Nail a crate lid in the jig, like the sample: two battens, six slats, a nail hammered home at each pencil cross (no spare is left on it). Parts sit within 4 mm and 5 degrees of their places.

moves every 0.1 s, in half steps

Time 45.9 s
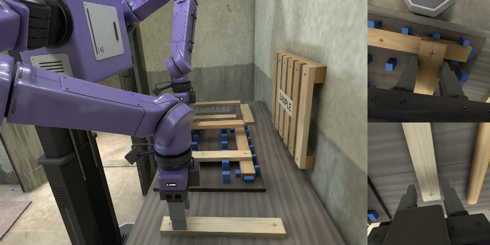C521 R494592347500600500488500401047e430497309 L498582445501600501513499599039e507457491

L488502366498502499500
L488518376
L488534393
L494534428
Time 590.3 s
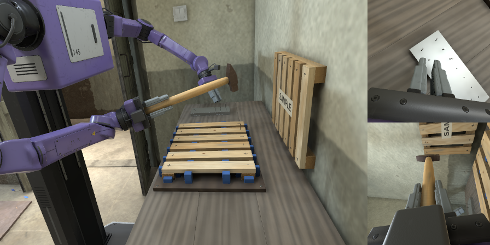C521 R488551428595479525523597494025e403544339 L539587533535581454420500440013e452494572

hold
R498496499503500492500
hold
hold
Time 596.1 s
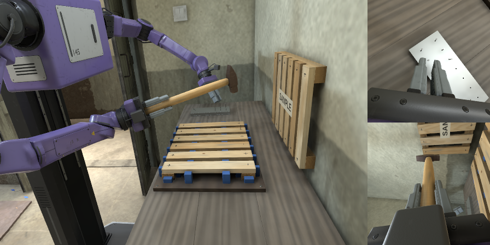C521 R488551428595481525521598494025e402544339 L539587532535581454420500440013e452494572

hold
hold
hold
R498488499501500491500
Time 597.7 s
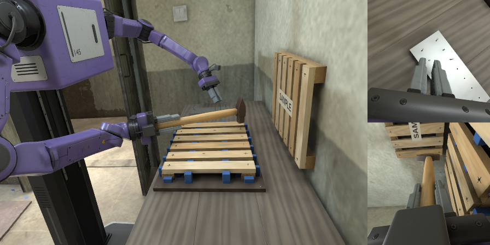C521 R493564429597495526508599490025e406546342 L540587532535581453420500440013e452495572

R457364485512500457500
R520576506495500518500 L496496499
R567720522483500568500
R537608513493500532500
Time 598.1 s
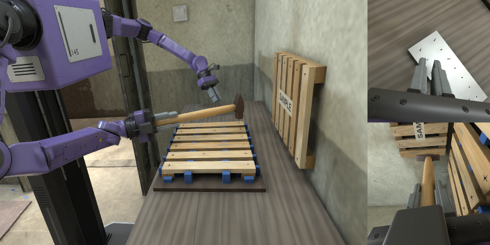C521 R495572430597503525500599488026e405546342 L539587532535581454420500440013e452494572

R471398490510500463500e486486478
R433320481514498444500
R454364486512500457500
R520574506495500518500
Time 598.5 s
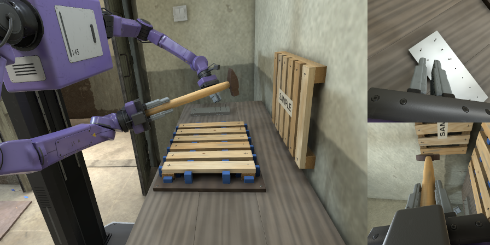C521 R488553428595482525521598493025e404544339 L539586532535581454420500440013e452495572

R569720523484500566500
R538608511491500530500
R471398490510500463500e486484478
R434318479514500444500
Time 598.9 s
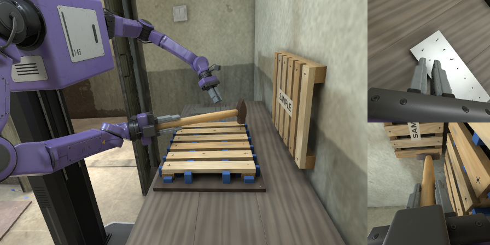C521 R493564429597495526508599490025e406547343 L540587533535581453420500440013e452495572

R452364485513500456500
R520574506496500517500
R567720522483500568500
R538608511490500532500
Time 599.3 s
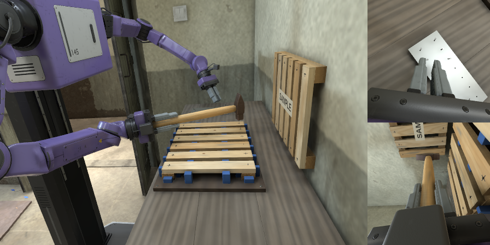C521 R495572430597504525500599488026e405546342 L539587532535581454420500440013e452494572

R471396490510500463500e486486478
R433318481514498444500
R454364486512500457500
R520574506495500518500
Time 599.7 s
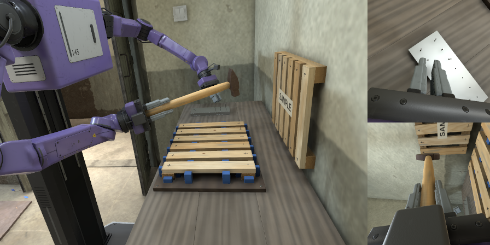C521 R488554428595481525521598493025e403544339 L539586532535581454420500440013e452495572

R569720523483500568500
R538608511493500532500
R470396491510500463500e486484478
R433318481515498442500e470470455
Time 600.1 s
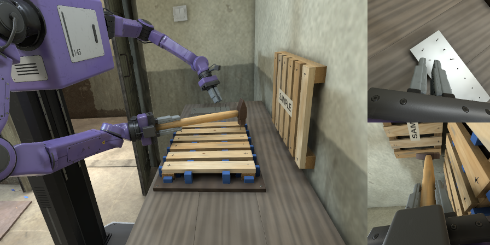C521 R493565429597495526507599490025e405547343 L540587533535581453420500440013e452495572

R454362486512500455500e480480472
R518574505495500518500e506514519
R567720522483500568500
R540608513491500535500
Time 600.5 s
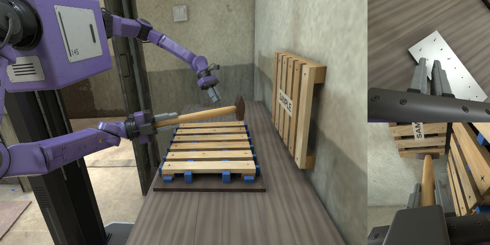C521 R495573430597504525499599488026e404547342 L539587532535581454420500440013e452494572

R474394492509500470500
R436312480513500449500
R454354486511500459500
R520566506495500518500e505514518
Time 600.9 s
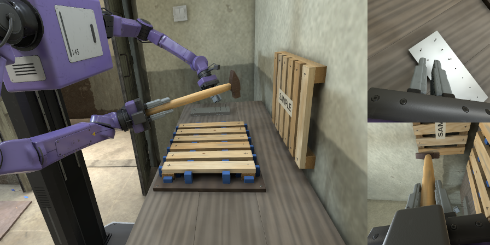C521 R489553428595484525518598493025e403544339 L539586532535581454420500440013e452494572

R570712521483500568500e535534548
R538604511493500532500e525512517
R470394491510500463500e503478471
R430316482515498442500e482464449
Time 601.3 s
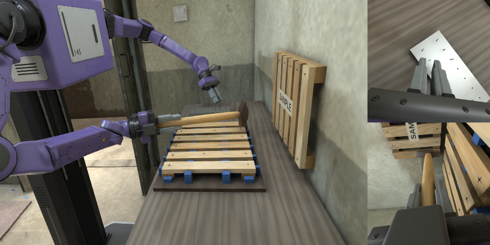C521 R493564429597498525505599489025e406546342 L540587533535581453420500440013e452495572

R444338483e487472462
R470426491
R492472497
hold
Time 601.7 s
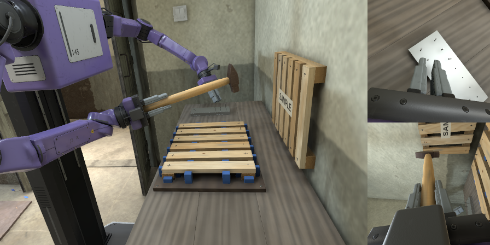C521 R488550427595482525520598494025e404543338 L539587532535581454420500440013e452494572

hold
hold
hold
hold
